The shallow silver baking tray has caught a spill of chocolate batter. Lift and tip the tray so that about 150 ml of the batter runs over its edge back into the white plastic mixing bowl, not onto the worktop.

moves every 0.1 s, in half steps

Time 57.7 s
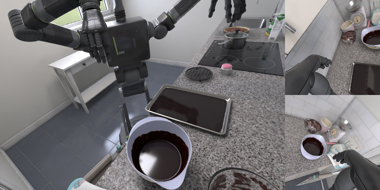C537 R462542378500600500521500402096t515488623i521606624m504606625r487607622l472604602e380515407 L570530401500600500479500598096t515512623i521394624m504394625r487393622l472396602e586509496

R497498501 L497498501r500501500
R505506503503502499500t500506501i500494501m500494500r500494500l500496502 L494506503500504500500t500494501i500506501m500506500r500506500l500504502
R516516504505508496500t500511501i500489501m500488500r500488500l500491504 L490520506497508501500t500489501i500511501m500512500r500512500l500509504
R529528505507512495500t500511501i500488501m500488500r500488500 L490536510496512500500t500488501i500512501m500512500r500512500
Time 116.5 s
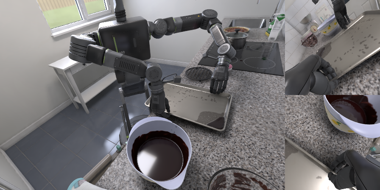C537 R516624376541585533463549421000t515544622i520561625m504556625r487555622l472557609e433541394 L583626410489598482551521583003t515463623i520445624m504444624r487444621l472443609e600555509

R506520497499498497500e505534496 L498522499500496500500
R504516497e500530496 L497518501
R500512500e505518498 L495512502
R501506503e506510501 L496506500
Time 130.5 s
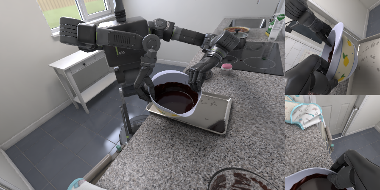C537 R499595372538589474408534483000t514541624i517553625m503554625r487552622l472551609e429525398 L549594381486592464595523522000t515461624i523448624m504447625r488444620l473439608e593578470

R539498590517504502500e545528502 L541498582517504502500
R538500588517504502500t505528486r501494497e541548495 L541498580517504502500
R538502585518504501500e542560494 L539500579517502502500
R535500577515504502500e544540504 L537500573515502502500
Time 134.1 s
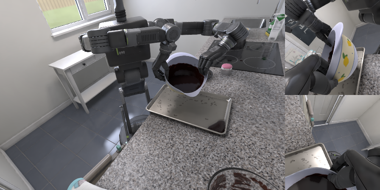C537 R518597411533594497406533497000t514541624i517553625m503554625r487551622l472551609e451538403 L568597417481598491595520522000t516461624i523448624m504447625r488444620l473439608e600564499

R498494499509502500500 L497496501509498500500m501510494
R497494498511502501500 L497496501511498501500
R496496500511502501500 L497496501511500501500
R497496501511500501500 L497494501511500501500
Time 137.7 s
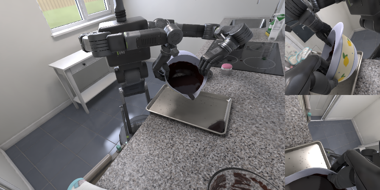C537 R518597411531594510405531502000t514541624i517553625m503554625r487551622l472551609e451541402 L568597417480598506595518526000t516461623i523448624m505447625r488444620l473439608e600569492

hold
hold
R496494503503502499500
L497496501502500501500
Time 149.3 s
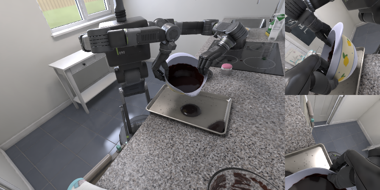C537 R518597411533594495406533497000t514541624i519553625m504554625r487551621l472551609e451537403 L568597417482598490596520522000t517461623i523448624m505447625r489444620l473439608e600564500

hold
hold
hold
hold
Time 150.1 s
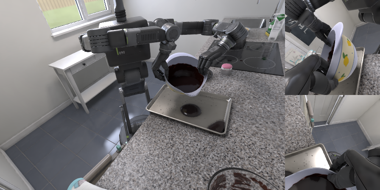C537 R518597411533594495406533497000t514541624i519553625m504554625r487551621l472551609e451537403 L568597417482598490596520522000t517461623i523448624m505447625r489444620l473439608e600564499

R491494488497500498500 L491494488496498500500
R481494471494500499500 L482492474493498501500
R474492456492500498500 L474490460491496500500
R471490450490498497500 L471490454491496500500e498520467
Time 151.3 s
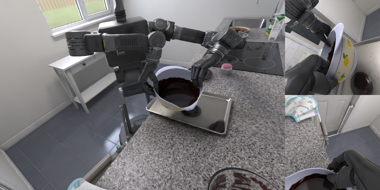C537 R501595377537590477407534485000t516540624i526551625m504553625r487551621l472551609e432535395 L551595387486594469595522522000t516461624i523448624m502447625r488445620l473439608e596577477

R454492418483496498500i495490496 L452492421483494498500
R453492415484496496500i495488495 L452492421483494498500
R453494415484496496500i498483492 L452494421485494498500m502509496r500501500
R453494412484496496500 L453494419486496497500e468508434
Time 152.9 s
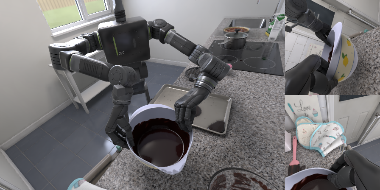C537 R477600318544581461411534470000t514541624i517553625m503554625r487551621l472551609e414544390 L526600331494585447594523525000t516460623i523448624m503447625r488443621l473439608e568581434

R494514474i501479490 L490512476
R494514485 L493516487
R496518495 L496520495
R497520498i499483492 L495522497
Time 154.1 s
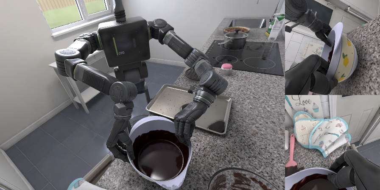C537 R476610314544581460411534469000t514541624i519553625m503554625r487552621l472551609e417551390 L525610327494584447594523525000t516460623i523448624m503447625r488444621l473439608e562585432

hold
hold
hold
hold
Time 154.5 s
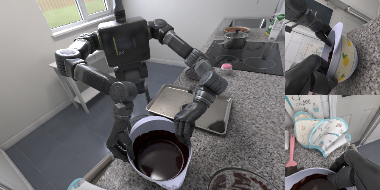C537 R476610314544581460411534469000t514541624i519553625m503554625r487552621l472551609e417551390 L525610327494584447594523525000t516460623i523448624m503447625r488444621l473439608e562585432

hold
hold
hold
hold
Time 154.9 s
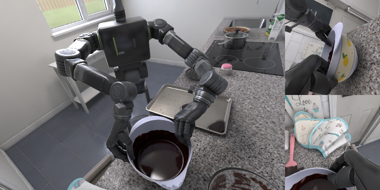C537 R476610314544581460411534469000t514541624i519553625m503554625r487552621l472551609e417551390 L525610327494584447594523525000t516460623i523448624m503447625r488444621l473439608e562585432

hold
hold
hold
hold
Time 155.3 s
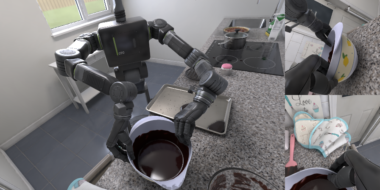C537 R476610314544581460411534469000t514541624i519553625m503554625r487552621l472551609e417551390 L525610327494584447594523525000t516460623i523448624m503447625r488444621l473439608e562585432

hold
Rt505528486i500481491m501495498
hold
R498498503t504521491i500486494m500496499r500498499 L498496503t502477490i497511495m501507497
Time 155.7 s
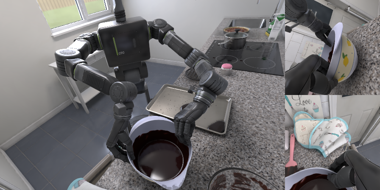C537 R476610314544581461411534469000t515541624i521553625m504554625r487552621l472551609e417551390 L525610327494584447594523525000t516460623i523448624m503447625r488444621l473439608e562585432

Rt501507497i499495498m500499499r500499500 Lt501492498i499504499m500502499r500501500
Rt499499500i498500500m499500500r500501500l500501500 Lt500501500i501500500m500499500r500499500
Rt499499500i498501500m500501500r500501500l500502500 Lt500501500i501499500r500498500l500498500
Rt500499500i499502500m500502500r500502500l500503500 Lt500501499i500498499m500498499r500497500l500497500
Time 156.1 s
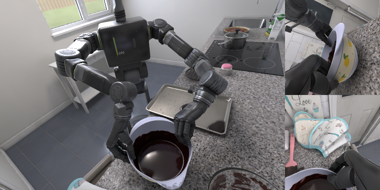C537 R476610314544580460411534469001t514539624i520554626m503555625r487553622l472551609e417551390 L525610327494584447594523525002t516464624i524447625m503446626r488443621l473439608e562585432

Rt500498500i500502500m500503500r500503500l500503500 Lt500501499i500497500m500497500r500497500l500497500
Rt500494500i500506500m500506500r500507500l500506500 Lt500504499i500494500m500493500r500494500l500494500
Rt501489500i501511500m500511500r500510500l500515500 Lt500511500i500488501m500488500r500490500l500489501
Rt501485500i501514500m501514500r500514500l500514500 Lt500515501i499484501m500485500r500487501l500488500
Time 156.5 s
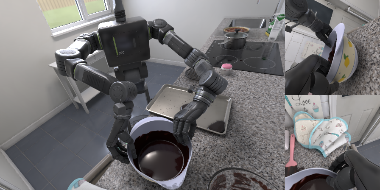C537 R476610314544580460411534469018t514531624i520563626m503564625r487562622l472563609e417551390 L525610327494584447594523525019t516471624i523438625m503436625r488434621l472429609e562585432

R499498502i501512500r501510500l498514500 Lt499511501i498488501l500490500
Rr500509500l500509500 Li498493500m501494500r499496500l500496500
Lt500501500l500501500
Rr500503500 Ll500503500
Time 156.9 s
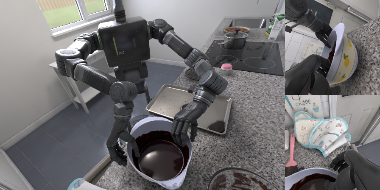C537 R476610314544580460411534469036t515522624i520572626m504572625r487572622l472574609e417551390 L525610327494584447594523525036t515479624i521428625m504427625r487427621l472424609e562585432

hold
hold
hold
R496494503 L501496503
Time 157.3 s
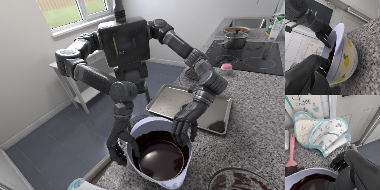C537 R476610314544580460411534469036t515521624i520572626m504572625r488573622l473574609e417551390 L525610327494584447594523525036t515479624i521428625m504427625r487427621l472425609e562585432

R494480506 L501482507
R491462509 L503462511e515482502
R487444511 L503444515e520474504
R483434514 L505436519
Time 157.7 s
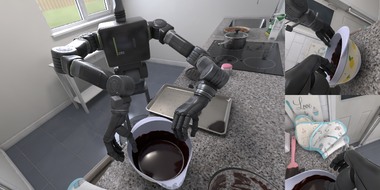C537 R474603315544580460411534469036t515521624i520572626m504572625r488573622l473575609e414548390 L526604329494584447594523526036t515479624i521428625m504427625r487427621l472425609e564582432

R479426521 L507430524
R476422528 L509426530
R469424540 L513426542
R465428551t500498500i501502500m500502500r500502500l500503500 L517428553t500503500i500497500m500497500r500497500l500497500
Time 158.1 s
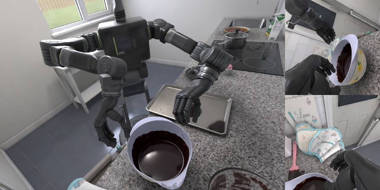C537 R469590320544580460411534469036t515521624i520572626m504572625r488573622l473575609e407540391 L528590335494584447594523526036t515479624i521428625m504427625r487427621l472425609e570578435

R459440566t500492500i501508500m500508500r500508500l500508500 L521436566t500509500i500491500m500491500r500491500l500492500
R456450576t500487500i500513500m500513500r500512500l500510500 L523448574t500513500i500487500m500488500r500487500l500487500
R454464582r500510500 L525460583
R455472585r500506500l501503500 L526470585
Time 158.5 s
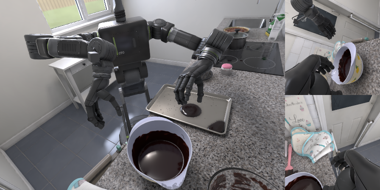C537 R462581332544580460411534469059t515510624i521584626m504584625r488584622l473584609e394533394 L532582347494584446594523526059t515490624i521416625m504416625r487415621l472412609e579576443

R459480582l500501500 L525478583e549494564
R458484580l500502500 L524484580
R462490573 L521488573
R465494567l500502500e456488521 L520490568
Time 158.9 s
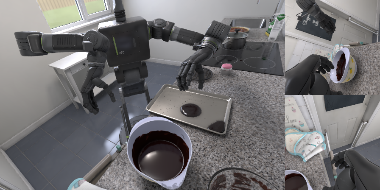C537 R454578349544580460411534469063t515508624i521586626m504585625r488586622l473587609e383530398 L537578363494584446594523526062t515492624i521414625m504415625r487414621l472411609e588575456

R470496559 L516492557
R476496548 L515496547
R485496531 L509496530
hold
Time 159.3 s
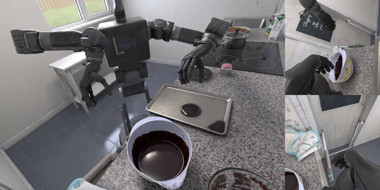C537 R450578357544580460411534469063t515508624i521586626m504585625r488586622l473588609e377529401 L540578371494584446594523526062t515492624i521414625m504415625r487414621l472411609e592575464

L498498503
hold
hold
R498498503500498500500
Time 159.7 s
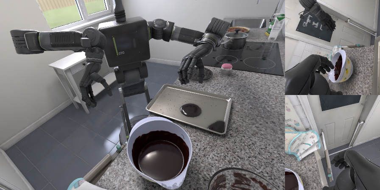C537 R451578357544580460411534469063t515508624i521586626m504585625r488586622l473588609e377529401 L540578371494584447594523526062t515492624i521414625m504415625r487414621l472411609e592575464

R498498503
hold
hold
hold
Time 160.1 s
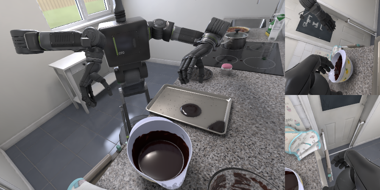C537 R451578357545580461411534469063t515508624i521586626m504585625r488586622l473588609e377529401 L540578371494584447594523526062t515492624i521414625m504415625r487414621l472411609e592575464

hold
hold
hold
hold
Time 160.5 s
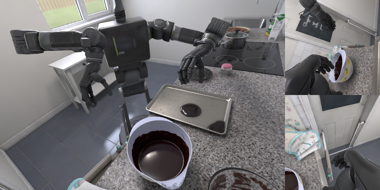C537 R451578357545580461411534469063t515508624i521586626m504585625r488586622l473588609e377529401 L540578371494584447594523526062t515492624i521414625m504415625r487414621l472411609e592575464

hold
hold
hold
hold
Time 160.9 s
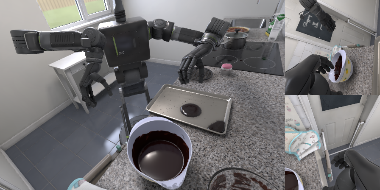C537 R451578357545581461411534469063t515508624i521586626m504585625r488586622l473588609e377529401 L540578371494584447594523525062t515492624i521414625m504415625r487414621l472411609e592575464

done
